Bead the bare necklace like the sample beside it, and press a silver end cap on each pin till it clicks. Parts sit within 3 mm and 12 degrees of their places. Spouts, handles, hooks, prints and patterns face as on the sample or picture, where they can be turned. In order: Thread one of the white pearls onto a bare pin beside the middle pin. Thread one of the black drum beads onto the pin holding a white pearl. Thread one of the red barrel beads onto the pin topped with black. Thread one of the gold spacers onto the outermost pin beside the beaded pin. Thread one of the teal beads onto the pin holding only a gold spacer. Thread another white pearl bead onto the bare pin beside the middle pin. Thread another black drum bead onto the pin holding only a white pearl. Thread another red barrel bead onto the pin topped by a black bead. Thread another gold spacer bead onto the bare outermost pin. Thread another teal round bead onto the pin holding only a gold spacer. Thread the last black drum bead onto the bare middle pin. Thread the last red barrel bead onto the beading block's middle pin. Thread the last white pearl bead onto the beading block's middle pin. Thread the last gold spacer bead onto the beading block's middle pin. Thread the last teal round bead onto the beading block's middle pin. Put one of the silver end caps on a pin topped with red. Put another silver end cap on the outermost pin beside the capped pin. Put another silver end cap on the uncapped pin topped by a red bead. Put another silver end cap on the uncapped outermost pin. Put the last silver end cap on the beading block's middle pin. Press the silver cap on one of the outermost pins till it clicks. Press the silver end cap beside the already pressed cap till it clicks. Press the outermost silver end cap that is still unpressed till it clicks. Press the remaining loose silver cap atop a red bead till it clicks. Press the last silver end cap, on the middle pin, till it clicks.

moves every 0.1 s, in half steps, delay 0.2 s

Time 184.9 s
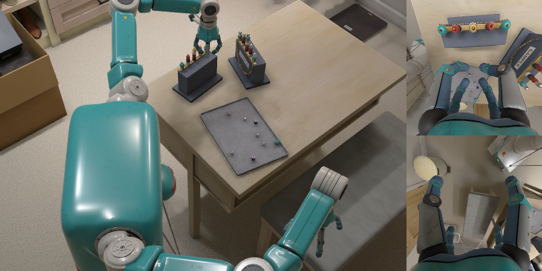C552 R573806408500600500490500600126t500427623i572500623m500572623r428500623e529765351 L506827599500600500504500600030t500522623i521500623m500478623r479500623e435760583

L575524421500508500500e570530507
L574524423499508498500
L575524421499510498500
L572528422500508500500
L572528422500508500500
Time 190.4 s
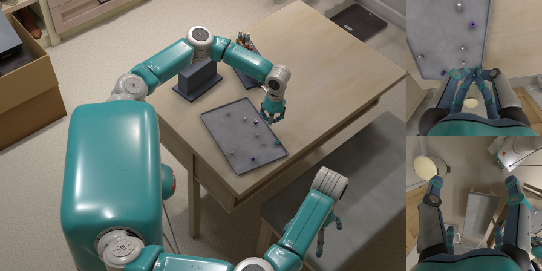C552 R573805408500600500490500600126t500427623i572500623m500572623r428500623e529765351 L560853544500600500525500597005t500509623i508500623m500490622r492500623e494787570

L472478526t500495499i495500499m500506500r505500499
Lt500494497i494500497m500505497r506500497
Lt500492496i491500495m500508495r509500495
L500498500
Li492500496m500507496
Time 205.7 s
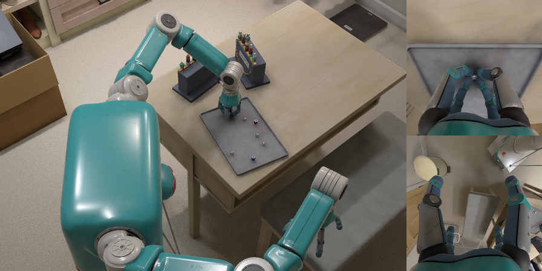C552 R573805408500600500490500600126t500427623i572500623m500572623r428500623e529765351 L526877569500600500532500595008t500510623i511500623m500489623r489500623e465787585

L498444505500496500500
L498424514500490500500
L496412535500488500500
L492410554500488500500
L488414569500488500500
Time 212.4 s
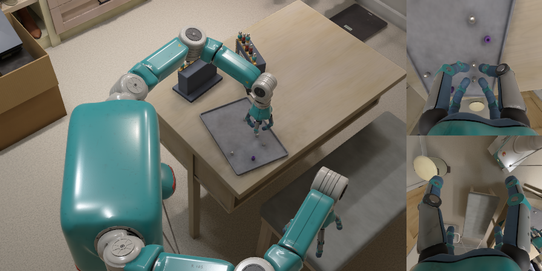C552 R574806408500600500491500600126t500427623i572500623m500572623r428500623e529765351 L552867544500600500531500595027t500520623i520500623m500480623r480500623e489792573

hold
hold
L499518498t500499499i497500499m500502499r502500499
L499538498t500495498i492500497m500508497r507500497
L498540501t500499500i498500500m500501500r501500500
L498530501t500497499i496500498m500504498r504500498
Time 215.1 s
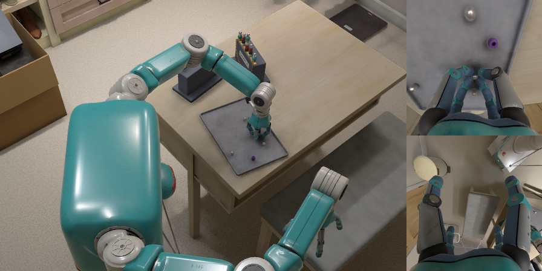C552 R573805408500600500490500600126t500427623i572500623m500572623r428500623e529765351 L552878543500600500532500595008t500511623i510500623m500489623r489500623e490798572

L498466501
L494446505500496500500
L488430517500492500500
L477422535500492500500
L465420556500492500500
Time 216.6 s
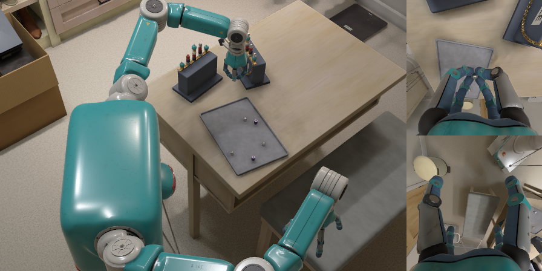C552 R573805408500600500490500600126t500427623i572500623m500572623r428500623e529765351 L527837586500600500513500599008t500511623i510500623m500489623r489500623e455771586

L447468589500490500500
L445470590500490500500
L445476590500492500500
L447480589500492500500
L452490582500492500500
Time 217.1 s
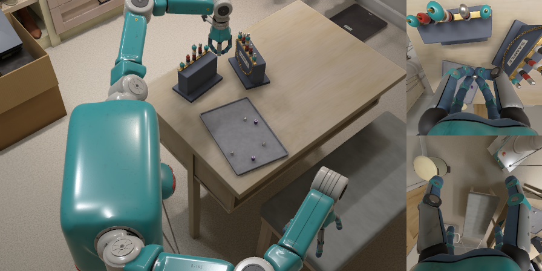C552 R573805408500600500490500600126t500427623i572500623m500572623r428500623e529765351 L514830608500600500506500600008t500511623i510500623m500489623r489500623e446766586

L458500570500492500500
L470512549502492499500
L482516528502492499500
L491512513501492502500
L497506504
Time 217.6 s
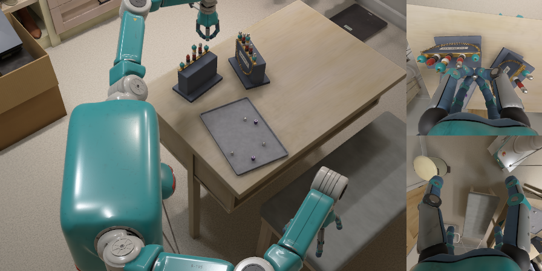C552 R573805408500600500490500600126t500427623i572500623m500572623r428500623e529765351 L503830626500600500499500600008t500511623i510500623m500489623r489500623e444766586

L500502500500498500500
hold
L497498499
hold
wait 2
L497514499
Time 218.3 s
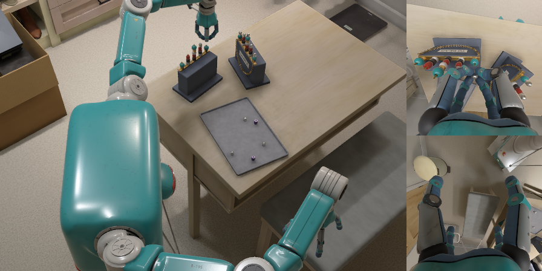C552 R573805408500600500491500600126t500427623i572500623m500572623r428500623e529765351 L503832627500600500495500600008t500511623i510500623m500489623r489500623e444766586

L497530499
L497530499
L499518498
L499512498t500491495i487501493m500512494r512501493
L498510501
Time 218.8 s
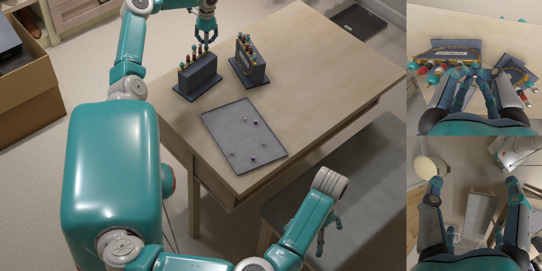C552 R573805408500600500490500600126t500427623i572500623m500572623r428500623e529765351 L502837627500600500496500600008t500511623i510500623m500489623r489500623e444768586

L498506501
L498502501
hold
hold
L499498498t500493496i490501495m500509495r509501495
L499500498t500498499i497500499m500503499r503500499
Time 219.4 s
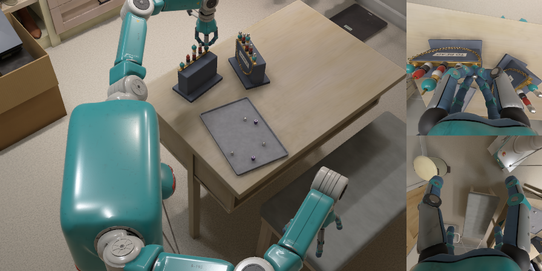C552 R573805408500600500490500600126t500427623i572500623m500572623r428500623e529765351 L502839627500600500496500600008t500511623i510500623m500489623r489500622e445768586

L498498501t500501500i501500500m500499500r499500500
L498496501t500502500i502500500m500498500r498500500
L500494500t500503500i503500500m500497500r497500500
L499490498t500504500i504500500m500496500r496500500
L497478499t500506500i508500500m500493500r494500500
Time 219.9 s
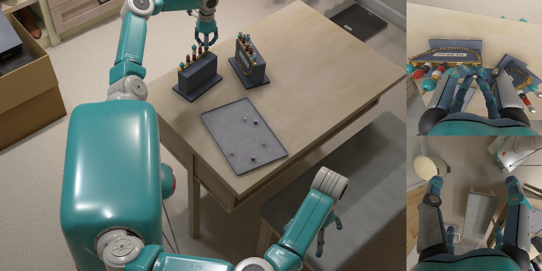C552 R573805408500600500490500600126t500427623i572500623m500572623r428500623e529765351 L502839627500600500496500600012t500513623i512500623m500488623r487500623e445768586

L499466498t500505500
L504448489500504500500t500504500
L512436474500506500500r498500500
L528444447500508500500
L544464420500508500500m500499500
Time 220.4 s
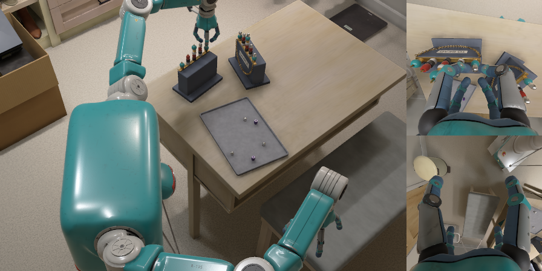C552 R573805408500600500491500600126t500427623i572500623m500572623r428500623e529765351 L503833626500600500497500600025t500519623i519500623m500481623r481500623e444766586

L552486407500508500500
L554500404500510500500
L553512405500510500500
L554518404499508498500
L553522407500508500500e544518499
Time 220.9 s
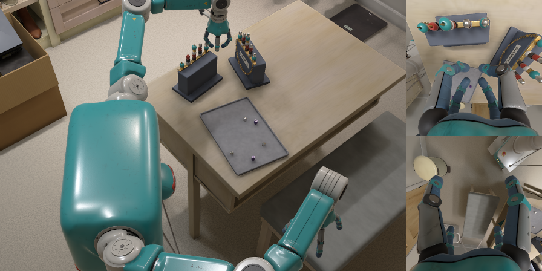C552 R573805408500600500491500600126t500427623i572500623m500572623r428500623e529765351 L515825606500600500504500600027t500520623i520500623m500480623r480500623e445765586

L552526407500508500500
L552528407500508500500
L550532408498508501500
L551536410499510498500
L549538411499508498500
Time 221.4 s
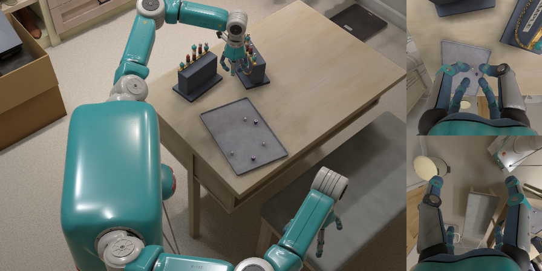C552 R573805408500600500491500600126t500427623i572500623m500572623r428500623e529765351 L531833578500600501513499599027t500520623i520500623m500480623r480500623e461773585

L549542411500508500500
L548544414500508500500
L547546416500508500500e571534469
L547550416500508500500e572532464
L546556419499508498500e569540459
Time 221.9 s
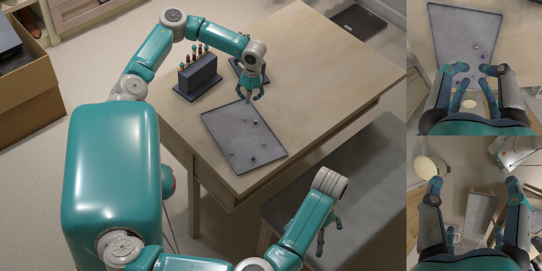C552 R573805408500600500491500600126t500427623i572500623m500572623r428500623e529765351 L543844556500600500520500598027t500520623i520500623m500480623r480500623e476781581

L542560425499510498500
L534560440499510498500
L523560454500508500500
L512542474500506500500
L504524489
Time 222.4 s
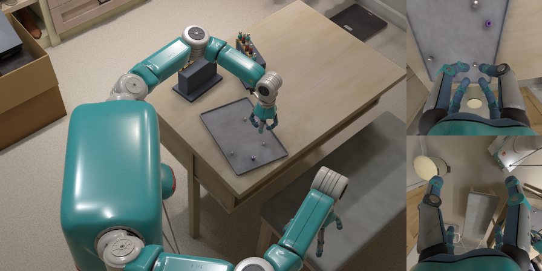C552 R573806408500600500491500600126t500427623i572500623m500572623r428500623e529765351 L556862535500600500529500596027t500520623i520500623m500480623r480500623e495793568

L500508500499502498500
L498502501
hold
hold
hold
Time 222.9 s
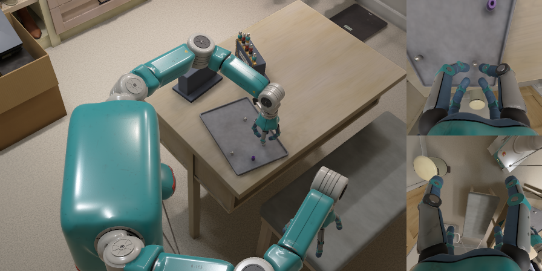C552 R573805408500600500490500600126t500427623i572500623m500572623r428500623e529765351 L557867533500600500531500595027t500520623i520500623m500480623r480500623e496795567

L498516501t500499500i497500499m500503499r502500500
L500536500t500495498i491500496m500508497r507500497
L499540498t500499500i498500499m500502499r501500500
L498532501t500497499i495500498m500505498r505500498
L498520501t500501501i501500501m500499501r499500501
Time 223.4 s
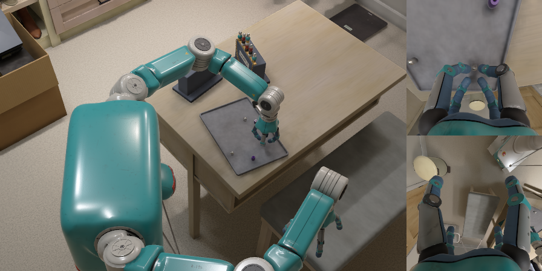C552 R574806408500600500490500600126t500427623i572500623m500572623r428500623e529765351 L557873533500600500531501595020t500518622i515500621m500484621r484500621e497799566

L497512499t500497499i496500499m500504499r504500499
L497506499t500500501i503500502m500497502r498500502
Lt500498500i499500500m500502500r502500500
Lt500501501i504500501m500497501r497500501
Li503500501m500498501
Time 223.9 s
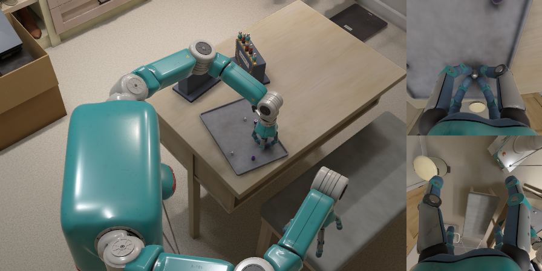C552 R573806408500600500490500600126t500427623i572500623m500572623r428500623e529765351 L557877533500600500531500595019t500517622i515500622m500485622r484500622e497801566

Lr498500501
Li501500501
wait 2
L500498500t500495500i495500500m500505500r505500500
hold
Lt500495500i494500500m500505500r506500500
L497498499t500495500i494500500m500505500r506500500
Lt500495500i494500500m500505500r506500500
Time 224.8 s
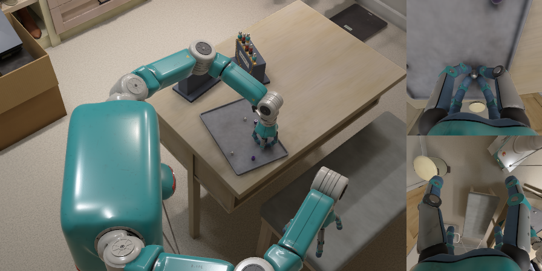C552 R573805408500600500490500600126t500427623i572500623m500572623r428500623e529765351 L557877533500600500531500595013t500513623i514500623m500486623r486500623e497801565

Lt500499500i498500499m500502499r502500499
Lt500496497i493500496m500507496r507500496
Lt500492495i488500493m500512493r512500493
Lt500490495i485500492m500514492r514500492
Lt500491495i486500492
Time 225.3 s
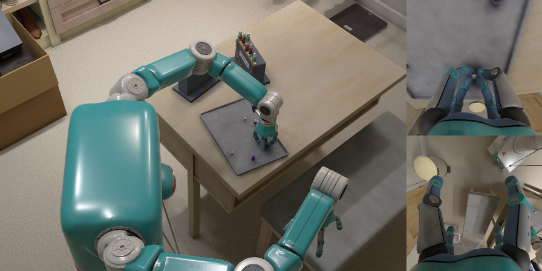C552 R573806408500600500490500600126t500427623i572500623m500572623r428500623e529765351 L557877533500600500531500595009t500511623i511500624m500488623r489500624e497801566

hold
L500494500
L498482501
L498466501
L493446503500496500500
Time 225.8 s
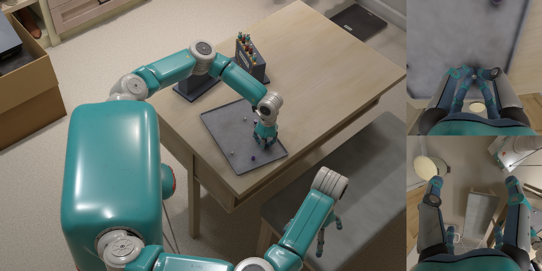C552 R574806408500600500490500600126t500427623i572500623m500572623r428500623e529765351 L557876533500600500531500595008t500510623i511500623m500489623r489500623e497800566

L485432511500494500500
L472424529502492499500
L457422545500492500500
L446428554500492500500
L440434561500492500500
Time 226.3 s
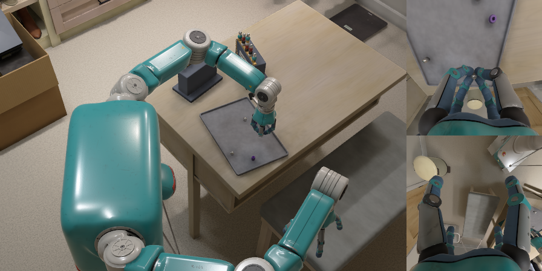C552 R574806408500600500490500600126t500427623i572500623m500572623r428500623e529765351 L553861537500600500527500596008t500510623i511500623m500489623r489500623e493793570

L437444565501492502500
L436448565499494503500
L434452566498494501500
L433456569500492500500
L433458569500492500500
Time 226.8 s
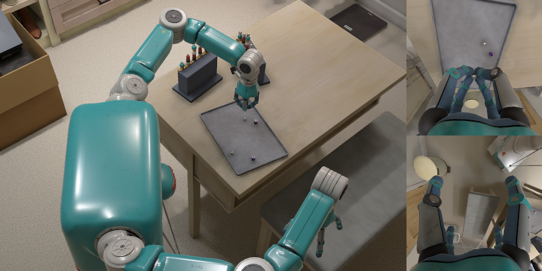C552 R574806408500600500490500600126t500427623i572500623m500572623r428500623e529765351 L537846554500600500520500598008t500510623i511500623m500489623r489500623e474781582

L431460570500492500500
L431462570500492500500
L431464570501492502500
L432466572501492502500
L430468572500492500500
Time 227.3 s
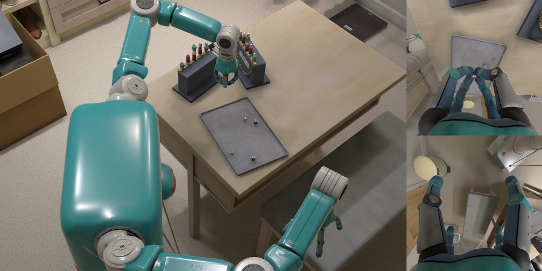C552 R573805408500600500490500600126t500427623i572500623m500572623r428500623e529765351 L519835573501600500513500599008t500510623i511500623m500489623r489500623e451769586

L430470572500492500500
L429472575500492500500e438470480
L431476574500492500500
L430478572500492500500
L437484567501492502500
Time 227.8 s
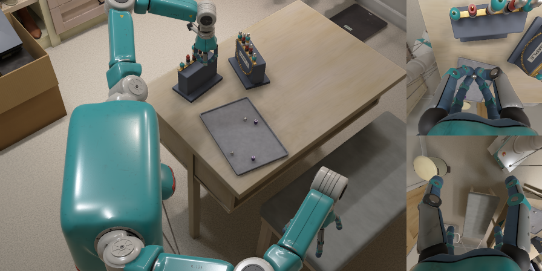C552 R573806408500600500490500600126t500427623i572500623m500572623r428500623e529765351 L501828592500600500505500600008t500510623i511500623m500489623r489500623e432758582

L445492557501492502500
L460502541500492500500
L473506528500494500500
L487508515500494500500
L495504504
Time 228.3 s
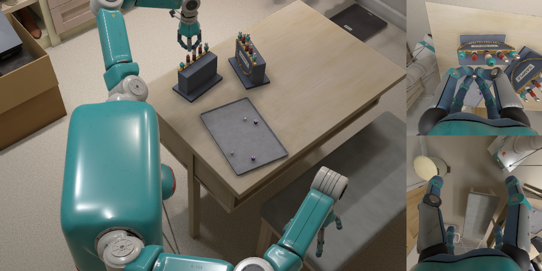C552 R573805408500600500490500600126t500427623i572500623m500572623r428500623e529765351 L486826607500600500498500600008t500510623i511500623m500489623r489500623e423753578

L498502501500498500500
hold
hold
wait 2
L499516498
L497530499
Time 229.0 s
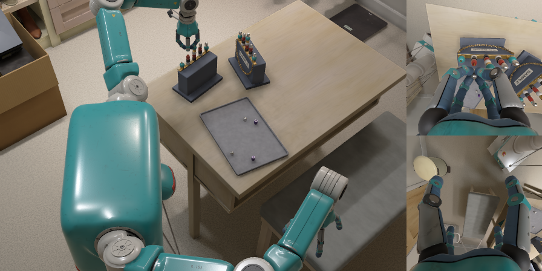C552 R573805408500600500491500600126t500427623i572500623m500572623r428500623e529765351 L485827609500600500496500600008t500510623i511500623m500489623r489500623e423753578

L498530501
L500518500
L497512499
L497510499
hold
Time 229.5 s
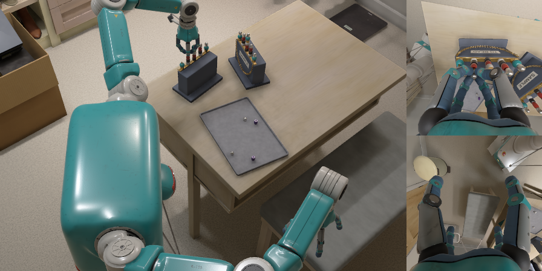C552 R573805408500600500490500600126t500427623i572500623m500572623r428500623e529765351 L485833609500600500496500600008t500510623i511500623m500489623r489500623e425754579

L500502500
hold
hold
L497500499t500494497i490500495m500510495r510500495
Lt500498499i496500499m500503499r504500499
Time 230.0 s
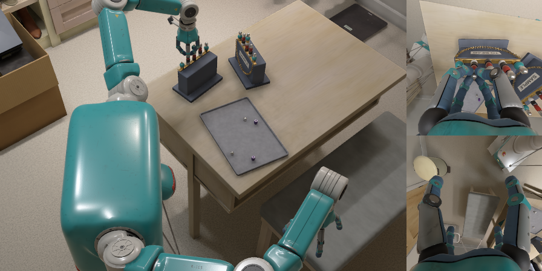C552 R573805408500600500490500600126t500427623i572500623m500572623r428500623e529765351 L485835609500600500496500600008t500510623i511500623m500489623r489500623e425754579

Lt500501500i501500500m500499500r499500500
Lt500502500i502500500m500498500r498500500
L500496500t500503499i503500499m500497499r497500499
L500490500t500504500i504500500m500496500r496500500
L500478500t500507500i508500500m500493500r492500500
L498468496
L505458482500504500500t500504500
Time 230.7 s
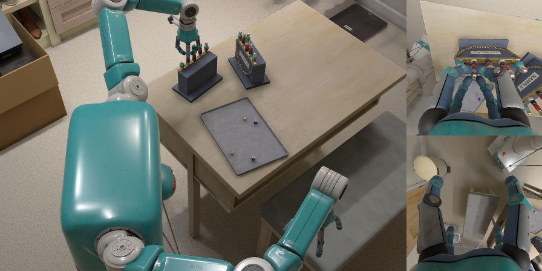C552 R573805408500600500490500600126t500427623i572500623m500572623r428500623e529765351 L485833609500600500496500600019t500516623i516500623m500484623r484500623e425754579

L517456461500508500500i502500500r498500500e488500497
L530472433500508500500
L541492412500508500500
L544510405500510500500
L545516404500510500500
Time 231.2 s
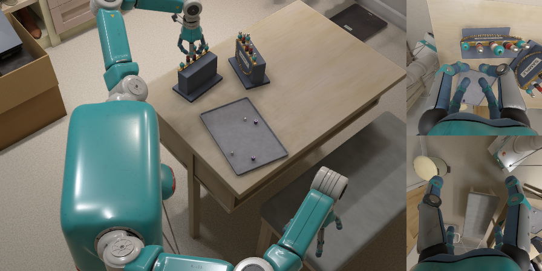C552 R573805408500600500491500600126t500427623i572500623m500572623r428500623e529765351 L490826598500600500500500600027t500520623i520500623m500480623r480500623e423753578

L544522405500510500500
L543526407500510500500
L543528407498508501500
L543530407498508501500
L544534409499510498500
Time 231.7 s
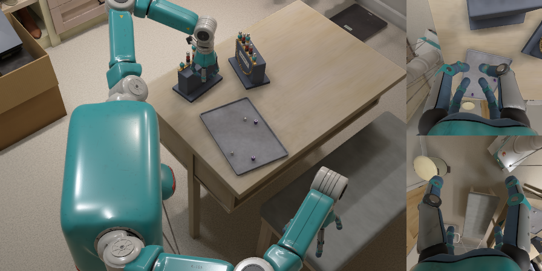C552 R573805408500600500490500600126t500427623i572500623m500572623r428500623e529765351 L503832572500600501510499600027t500520623i520500623m500480623r480500623e432758582

L542536410499510498500
L542540410500510500500
L543542412500508500500e596552497
L542546414499508498500
L540548415499510498500
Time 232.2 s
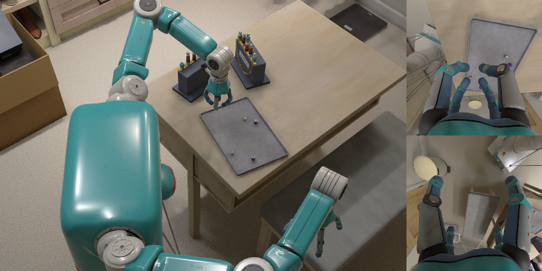C552 R573805408500600500490500600126t500427623i572500623m500572623r428500623e529765351 L515843547499600500518500598027t500520623i520500623m500480623r480500623e454771586

L537556419500510500500
L535562424500510500500
L527562441500508500500
L518556458499508498500
L509542476499508498500
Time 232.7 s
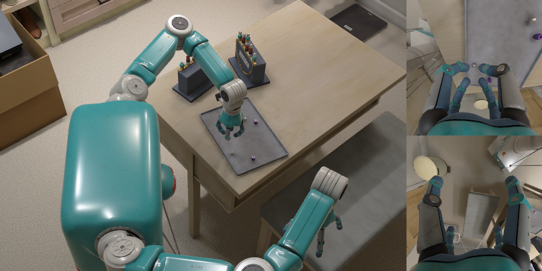C552 R574806408500600500491500600126t500427623i572500623m500572623r428500623e529765351 L525858526499600500527500596027t500520623i520500623m500480623r480500623e478787580

L502526490
L499510498500502500500
L498502501
hold
L498498501
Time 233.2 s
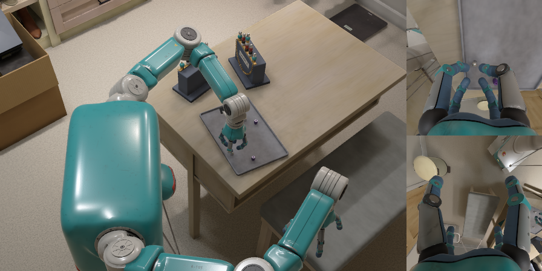C552 R573805408500600500491500600126t500427623i572500623m500572623r428500623e529765351 L528867521500600500531500595027t500520623i520500623m500480623r480500623e484794576

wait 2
L497518499t500498499i497500499m500502499r503500499
L497538499t500495498i492500497m500508497r508500497
L498540501t500499500i498500499m500502500r502500499
L500530500t500497499i495500498m500505498r505500498
L499520498t500501501i502500501m500498501r498500501
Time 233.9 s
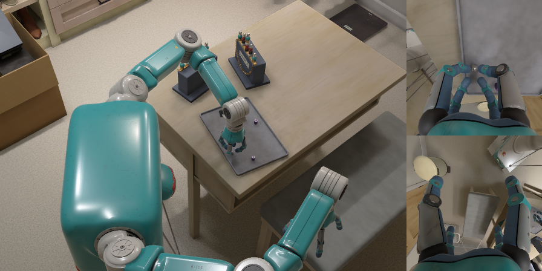C552 R573805408500600500490500600126t500427623i572500623m500572623r428500623e529765351 L527872521500600500531500595020t500517622i516500622m500484622r484500622e485797576

L500512500t500499500i498500500m500502500r502500500
L498506501t500496498i493500497m500506497r507500497
Lt500499500i499500500m500501500r501500500
Lt500502501i504500502m500496502r496500502
Lt500503502i506500503r494500503
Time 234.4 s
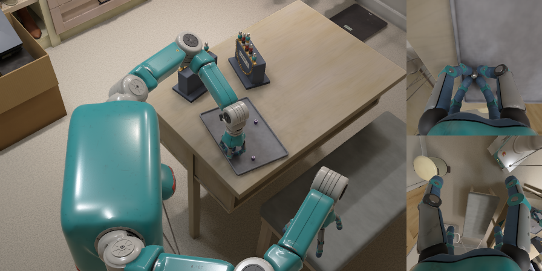C552 R573805408500600500490500600126t500427623i572500623m500572623r428500623e529765351 L527877522500600500531500595014t500515621i512500621m500488620r488500621e485800575

hold
hold
Lt500495500i495500500m500505500r505500500
L500500500m500505500
Lt500495500i494500500m500505500r506500500
Lt500495500i494500500m500505500r506500500
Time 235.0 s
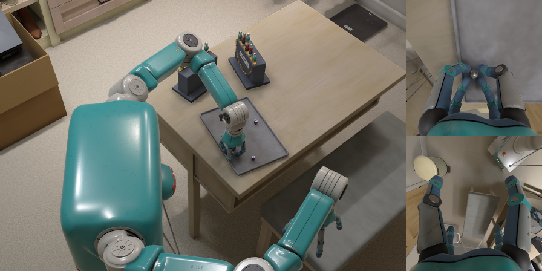C552 R573805408500600500490500600126t500427623i572500623m500572623r428500623e529765351 L527877521500600500531500595020t500517623i517500624m500483623r483500624e485800575

Lt500495500i494500500m500505500r506500500
Lt500499500i497500499m500502499r502500499
L497498499t500496498i493500496m500507496r507500496
Lt500493495i488500492m500512493r512500492
Lt500491494i486500491m500514492r515500491
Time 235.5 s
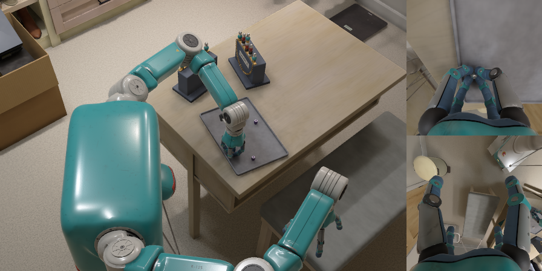C552 R573805408500600500490500600126t500427623i572500623m500572623r428500623e529765351 L528877521500600500531500595010t500511624i512500625m500488624r488500625e485800575

Li486500492r514500492
Lm500513493r513500493
L498496501t500492496
L498484501i487500493
L498466501
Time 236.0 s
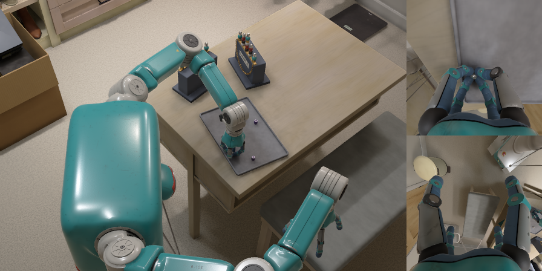C552 R573805408500600500490500600126t500427623i572500623m500572623r428500623e529765351 L528877521500600500531500595008t500510622i511500623m500489623r490500623e485801575

L495446504500496500500
L489432514500494500500e483452517
L479424534500492500500
L467424553500492500500
L458430566500492500500
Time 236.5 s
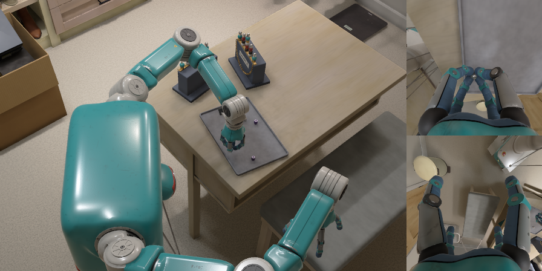C552 R574805408500600500491500600126t500427623i572500623m500572623r428500623e529765351 L526865524500600500528500596008t500510623i511500623m500489623r490500623e481791579

L454438572500492500500
L452444576500492500500
L451450578500492500500
L450454581500490500500
L451458580500490500500
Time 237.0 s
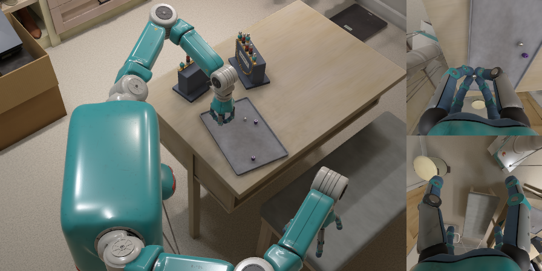C552 R573806408500600500490500600126t500427623i572500623m500572623r428500623e529765351 L516850540500600500522500598008t500511623i511500623m500489623r490500623e463777585

L452460582501492502500
L451460585501492502500
L449464584500492500500
L447466585500492500500
L448468586500492500500e437468474
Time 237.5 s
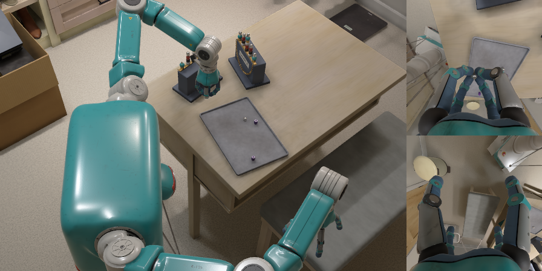C552 R573805408500600500490500600126t500427623i572500623m500572623r428500623e529765351 L503839563500600500513500599008t500511623i511500623m500489623r490500623e438761584

L449472585500492500500
L449476585500492500500
L448480586501490502500
L452486577500490500500
L459492568500492500500
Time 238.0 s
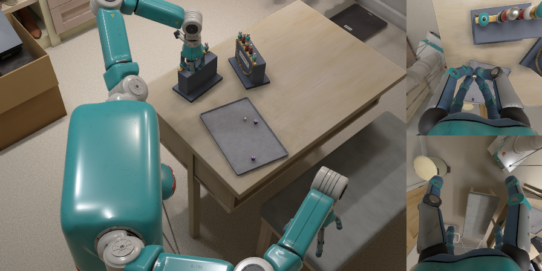C552 R573805408500600500490500600126t500427623i572500623m500572623r428500623e529765351 L488831588500600500505500600008t500511623i511500623m500489623r490500623e420751576

L470500549500492500500
L480506533503492501500
L490508516502494499500
L495506504500496500500
L500502500500496500500
